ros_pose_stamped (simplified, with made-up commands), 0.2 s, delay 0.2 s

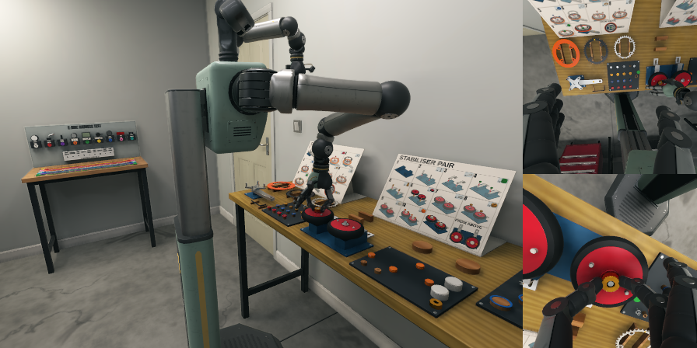R 354 -95 97, -3 4 -100, -63 78 5, 18, tips 0 -18 144, 23 79 145, 0 18 146, -23 84 143. L 431 225 528, 0 0 -100, 0 -100 0, 126, tips 0 76 145, 23 -74 147, 0 -74 147, -23 -74 147. Base. Camera -208 -980 495, 34 91 -24, 93 -36 -3
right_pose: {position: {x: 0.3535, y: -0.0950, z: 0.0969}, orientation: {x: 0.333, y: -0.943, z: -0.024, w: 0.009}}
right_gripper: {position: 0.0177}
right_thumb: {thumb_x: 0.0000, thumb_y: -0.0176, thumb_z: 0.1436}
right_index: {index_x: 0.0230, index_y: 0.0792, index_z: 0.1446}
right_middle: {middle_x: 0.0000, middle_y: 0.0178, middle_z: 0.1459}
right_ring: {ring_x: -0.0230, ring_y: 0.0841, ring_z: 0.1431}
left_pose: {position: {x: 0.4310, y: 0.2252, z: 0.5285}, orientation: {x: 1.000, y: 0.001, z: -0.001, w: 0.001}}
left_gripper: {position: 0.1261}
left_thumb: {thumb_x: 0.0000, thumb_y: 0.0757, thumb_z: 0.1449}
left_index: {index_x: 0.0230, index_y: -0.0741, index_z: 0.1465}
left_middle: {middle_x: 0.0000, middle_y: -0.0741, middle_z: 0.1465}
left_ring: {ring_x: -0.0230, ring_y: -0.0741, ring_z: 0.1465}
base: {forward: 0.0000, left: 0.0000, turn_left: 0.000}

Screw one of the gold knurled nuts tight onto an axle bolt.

right_pose: {position: {x: 0.3537, y: -0.0957, z: 0.0887}, orientation: {x: 0.318, y: -0.948, z: -0.025, w: 0.009}}
right_gripper: {position: 0.0028}
right_thumb: {thumb_x: 0.0000, thumb_y: 0.0149, thumb_z: 0.1249}
right_index: {index_x: 0.0230, index_y: 0.0775, index_z: 0.1455}
right_middle: {middle_x: 0.0000, middle_y: -0.0302, middle_z: 0.1109}
right_ring: {ring_x: -0.0230, ring_y: 0.0890, ring_z: 0.1398}
left_pose: {position: {x: 0.4304, y: 0.2252, z: 0.5286}, orientation: {x: 1.000, y: 0.001, z: -0.001, w: 0.000}}
base: {forward: 0.0001, left: 0.0001, turn_left: 0.000}
